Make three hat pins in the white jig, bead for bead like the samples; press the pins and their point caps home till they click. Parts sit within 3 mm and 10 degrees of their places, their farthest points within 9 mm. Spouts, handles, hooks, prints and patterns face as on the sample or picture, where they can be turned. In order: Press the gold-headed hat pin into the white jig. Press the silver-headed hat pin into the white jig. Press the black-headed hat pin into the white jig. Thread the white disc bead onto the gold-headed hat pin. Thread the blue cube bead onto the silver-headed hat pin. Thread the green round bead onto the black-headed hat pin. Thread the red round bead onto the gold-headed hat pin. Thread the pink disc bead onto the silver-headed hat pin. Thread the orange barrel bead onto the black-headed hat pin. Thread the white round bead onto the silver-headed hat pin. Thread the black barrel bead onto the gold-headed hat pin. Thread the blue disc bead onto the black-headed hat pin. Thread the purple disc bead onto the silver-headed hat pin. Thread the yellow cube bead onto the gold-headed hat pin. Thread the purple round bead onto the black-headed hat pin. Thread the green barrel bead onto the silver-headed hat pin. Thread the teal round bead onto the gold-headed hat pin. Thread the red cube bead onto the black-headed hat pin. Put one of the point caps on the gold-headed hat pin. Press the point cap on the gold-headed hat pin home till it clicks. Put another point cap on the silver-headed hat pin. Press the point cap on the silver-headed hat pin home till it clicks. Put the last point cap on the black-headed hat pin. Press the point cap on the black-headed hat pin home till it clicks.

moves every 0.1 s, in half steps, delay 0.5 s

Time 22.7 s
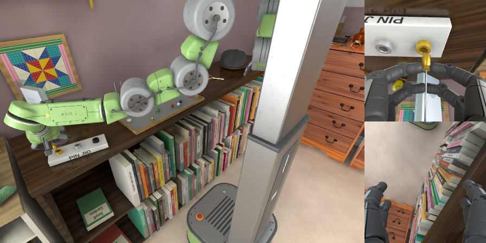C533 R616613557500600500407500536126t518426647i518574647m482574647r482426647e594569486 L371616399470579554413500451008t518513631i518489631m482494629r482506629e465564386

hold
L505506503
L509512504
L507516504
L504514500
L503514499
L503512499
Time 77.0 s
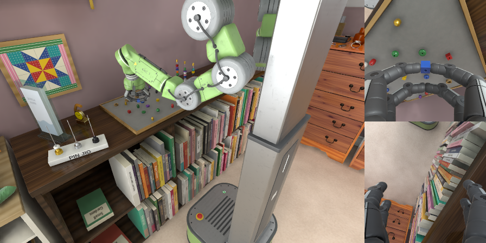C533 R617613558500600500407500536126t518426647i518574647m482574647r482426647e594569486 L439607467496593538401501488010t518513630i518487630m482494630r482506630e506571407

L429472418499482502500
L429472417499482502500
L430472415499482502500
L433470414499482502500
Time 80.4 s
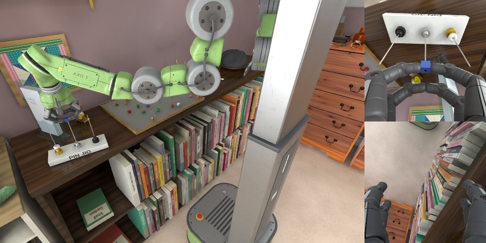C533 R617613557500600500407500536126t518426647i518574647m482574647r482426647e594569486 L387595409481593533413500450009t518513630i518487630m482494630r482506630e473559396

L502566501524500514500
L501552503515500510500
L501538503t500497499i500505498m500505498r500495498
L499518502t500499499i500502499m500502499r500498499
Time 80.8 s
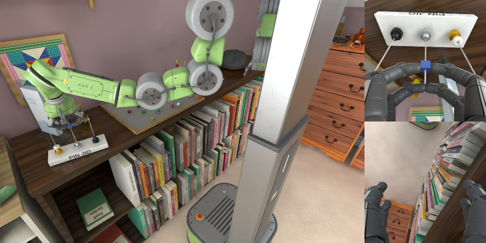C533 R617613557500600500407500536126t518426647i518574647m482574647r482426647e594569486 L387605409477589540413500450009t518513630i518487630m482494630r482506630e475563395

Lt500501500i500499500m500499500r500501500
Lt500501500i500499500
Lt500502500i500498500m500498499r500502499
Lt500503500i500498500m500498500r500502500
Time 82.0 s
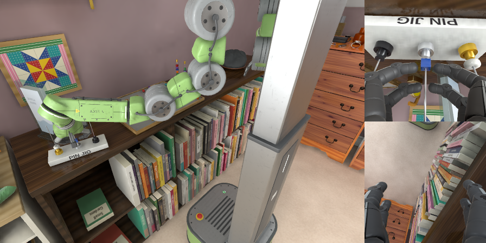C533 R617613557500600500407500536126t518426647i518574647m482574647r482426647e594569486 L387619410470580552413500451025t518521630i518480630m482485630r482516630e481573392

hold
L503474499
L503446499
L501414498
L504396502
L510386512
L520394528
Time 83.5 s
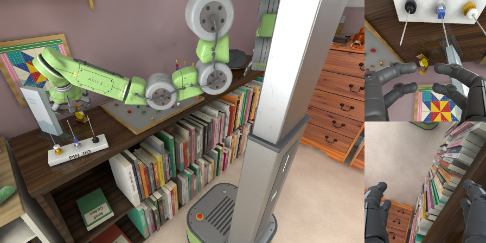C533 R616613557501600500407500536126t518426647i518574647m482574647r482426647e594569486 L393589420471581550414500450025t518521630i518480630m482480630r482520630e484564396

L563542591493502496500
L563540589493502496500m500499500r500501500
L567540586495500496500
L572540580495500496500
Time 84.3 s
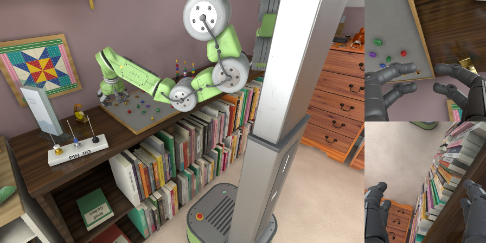C533 R617613557501600500407500536126t518426647i518574647m482574647r482426647e594569486 L419604458476588541413499450027t518521630i518479630m482479630r482521630e503573406

L596536540495500496500
L589532532495500496500
L572524522
L549516513496502498500
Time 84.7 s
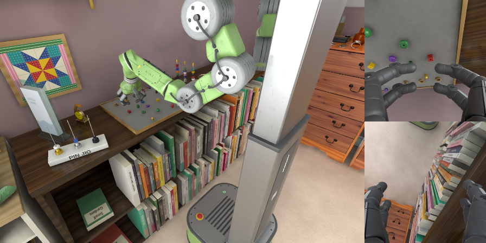C533 R617613558500600500407500536126t518426647i518574647m482574647r482426647e594569486 L435613473478590538414500450027t518522630i518479630m482478631r482522630e510575406

L524508505
L509504500
hold
hold
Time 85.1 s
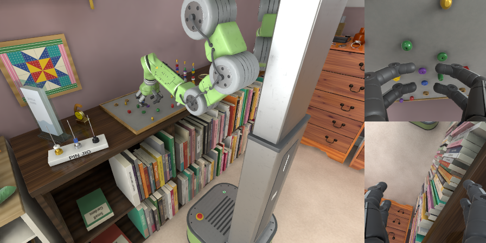C533 R617614558500600500407500536126t518426647i518574647m482574647r482426647e594569486 L454620482480592534414500450028t518522630i518478631m482478631r482522630e516576403

hold
hold
L499498497
L498498495
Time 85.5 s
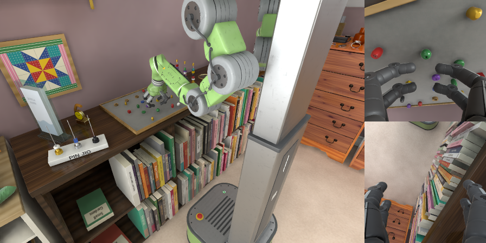C533 R617614558500600500407500536126t518426647i518574647m482574647r482426647e594569486 L461623484481593532413499450028t518522630i518478631m482478631r482522630e517576402

hold
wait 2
L501516498
L502534496
L502540496
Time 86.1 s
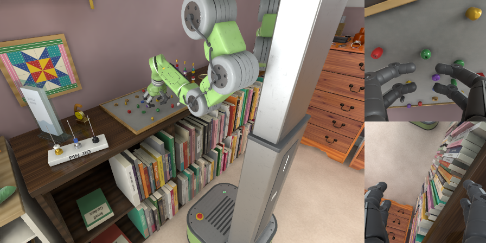C533 R617614558500600500407500536126t518426647i518574647m482574647r482426647e594569486 L461623484481593532413500451028t518522630i518478631m482478631r482522630e517576402

L501532498
L501520498
hold
hold
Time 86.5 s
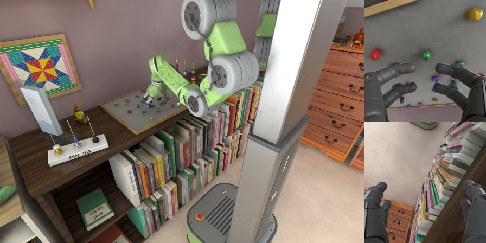C533 R617614558500600500407500536126t518426647i518574647m482574647r482426647e594569486 L461625484481593532413500451028t518522630i518478631m482478631r482522630e517577401

Lt500497500i500502500m500503500r500498500
Lt500495500i500508500m500505500r500492500
Lt500495500i500510500r500490500
Lt500496500i500505500m500505500r500495500
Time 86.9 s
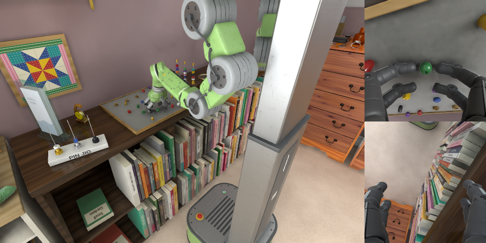C533 R617614558500600500407500536126t518426647i518574647m482574647r482426647e594569486 L461631484481593532413500451028t518522630i518478630m482478631r482522630e518578401

Li500504500m500505500r500496500
Lt500503500i500499500m500505500
Lt500501499i500503499m500502499r500497499
Lt500499499i500505498m500502498r500496498
Lt500496499i500506498m500502498r500495498
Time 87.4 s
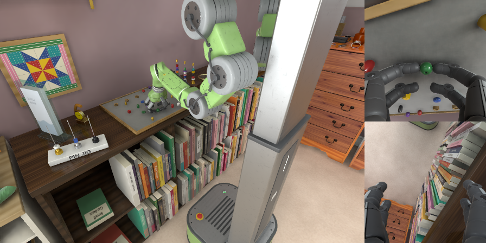C533 R617614558500600500407500536126t518426647i518574647m482574647r482426647e594569486 L461631484481593532413500451017t518518630i518485631m482482631r482515631e518578401

Lt500496499m500502499
Lt500496499i500505499m500502500
Li500505498
hold
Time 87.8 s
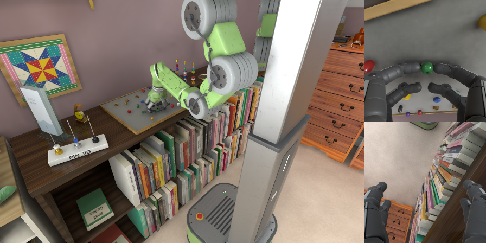C533 R617614558500600500407500536126t518426647i518574647m482574647r482426647e594569486 L461631484481593532413500451018t518519630i518485631m482487630r482512630e518578401

L497496496
L489478495
L478460491
L452448485
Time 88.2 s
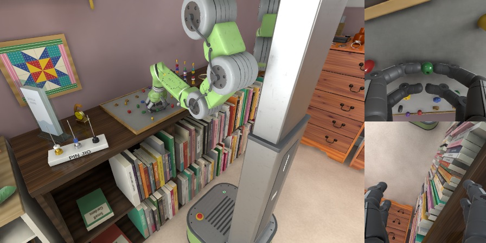C533 R617614558500600500407500536126t518426647i518574647m482574647r482426647e594569486 L461631484481593532413500451015t518518631i518487631m482489629r482508628e518578401

L429446476e472492526
L410448465e464494529
L404452455
L406450441
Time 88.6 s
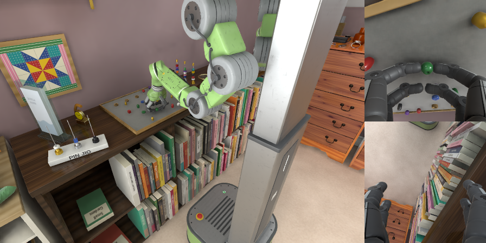C533 R617614558500600500407500536126t518426647i518574647m482574647r482426647e594569486 L460628483481593532413500451015t518518631i518487631m482490629r482508628e518578401

L417448428500498500500
L428448416
L436448408
L444450406
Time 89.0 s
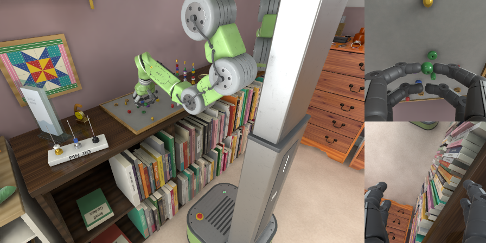C533 R617614558500600500407500536126t518426647i518574647m482574647r482426647e594569486 L445618478481593533413500451015t518518631i518487631m482490629r482508628e513576405

L447450403
L448450401
L448450401
L450450402
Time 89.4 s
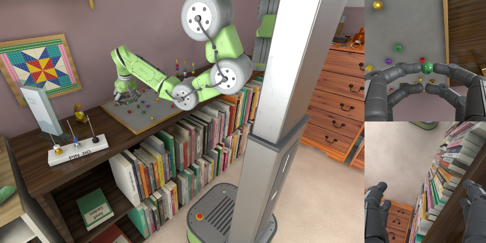C533 R617613557500600500407500536126t518426647i518574647m482574647r482426647e594569486 L426606461482593533413501450015t518518631i518487631m482490629r482508628e504572407

L450452402
L451462405
L454478411
L467500435
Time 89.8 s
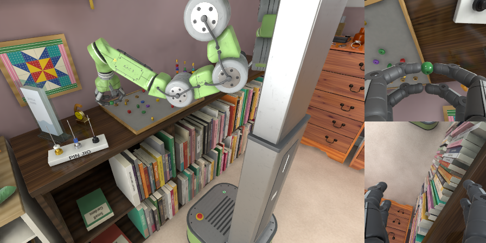C533 R617613557500600500407500536126t518426647i518574647m482574647r482426647e594569486 L417597444481593533413500450015t518518631i518487631m482490629r482508628e499568406

L483518463
L495520487
L500506496
hold
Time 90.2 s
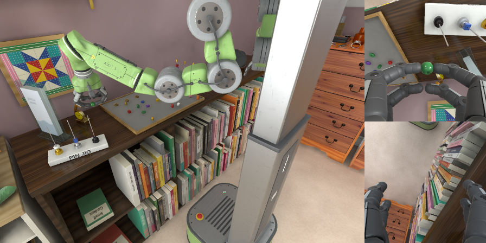C533 R617613557500600500407500536126t518426647i518574647m482574647r482426647e594569486 L406589424482593533413500450015t518518631i518487631m482490629r482508628e490562402

L503498499
hold
hold
hold
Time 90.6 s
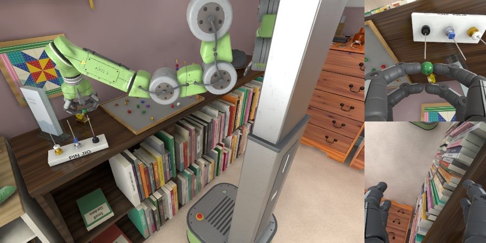C533 R616613557500600500407500536126t518426647i518574647m482574647r482426647e594569486 L402591417482593533413500450015t518518631i518487631m482490629r482508628e486561399

L502500501
hold
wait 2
L505508498
L507518499
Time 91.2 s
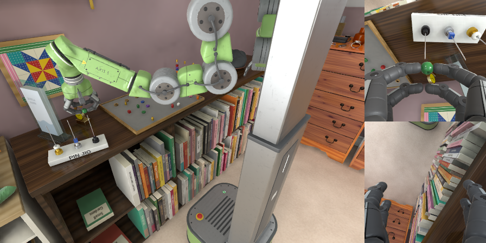C533 R616613557500600500407500536126t518426647i518574647m482574647r482426647e594569486 L402591417481593532413500450015t518518631i518487631m482490629r482508628e486561399

L505522498
L503520499
L503530499504500502500
L503546499507500504500
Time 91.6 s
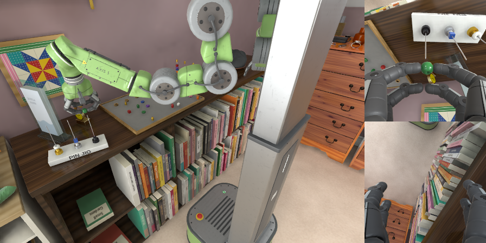C533 R617613557500600500407500536126t518426647i518574647m482574647r482426647e594569486 L402592418481593532413500450015t518518631i518487631m482490629r482508628e486562399

L504564497517500511500
L503576495526500515500
L504574495528500516500
L504562497523500516500
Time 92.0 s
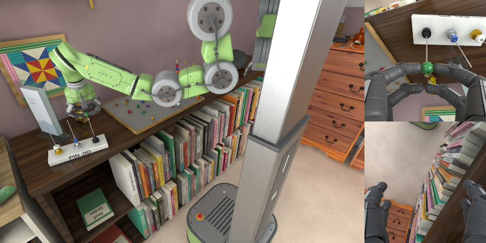C533 R617613557500600500407500536126t518426647i518574647m482574647r482426647e594569486 L403596418481593533413500450015t518518631i518487631m482490629r482508628e487564399

L503548499515500510500
L503536499i500503499
L500520500502500501500t500499500i500501500
Lt500501500i500499500m500499500r500501500
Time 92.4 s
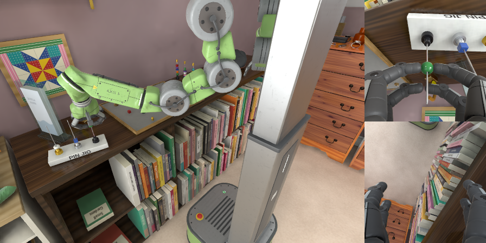C533 R617613557500600500407500536126t518426647i518574647m482574647r482426647e594569486 L403610418475586545413501450015t518518631i518487631m482490629r482508628e492572398

Lt500502500i500499500m500498500r500502500
Lt500502500i500498500m500497500r500503500
Lt500503500i500498500m500497500r500503500
Lt500505500i500494500m500493501r500508501
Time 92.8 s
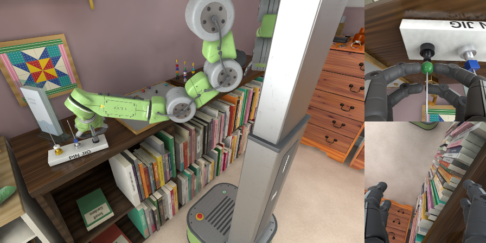C533 R617613557500600500407500536126t518426647i518574647m482574647r482426647e594569486 L403619418471580552413501451015t518518631i518487631m482490629r482508628e497577397

Lt500503500m500493501r500510502
Lt500500499m500494501
Lt500498500
Lr500503501
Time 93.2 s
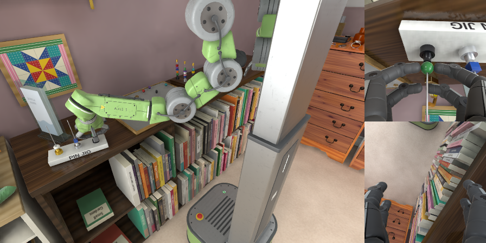C533 R617613557500600500407500536126t518426647i518574647m482574647r482426647e594569486 L403619418471580552413500451019t518520631i518485631m482488629r482510628e497578397

Lm500499500
hold
hold
L503476499
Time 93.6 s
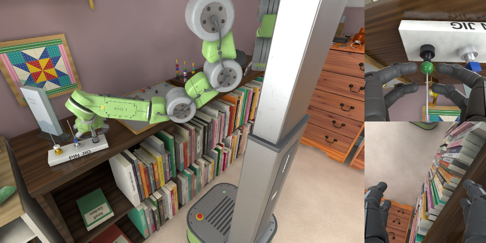C533 R617613557500600500407500536126t518426647i518574647m482574647r482426647e594569486 L403619418471580552413500451027t518523630i518480631m482481630r482519630e497578397

L502450501
L505422513
L509414531
L514430562
L519460589498500499500
L522490604
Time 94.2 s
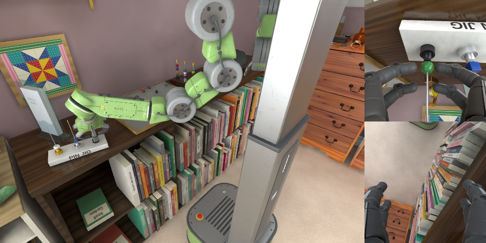C533 R617613557500600500407500536126t518426647i518574647m482574647r482426647e594569486 L403618418471580552413501450026t518521631i518479631m482479630r482521631e497577397

L523508607498500499500m500499501
L525520608
L523518607498502499500
L524520605
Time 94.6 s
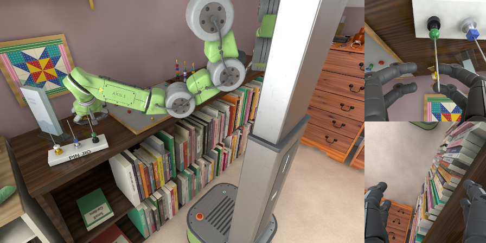C533 R617613557500600500407500536126t518426647i518574647m482574647r482426647e594569486 L404603424470580552413500450026t518521631i518479631m482479630r482521631e497573398

L524520605499500497500
L523520607499500497500
L523518607498500499500i500499500r500501500
L524518605
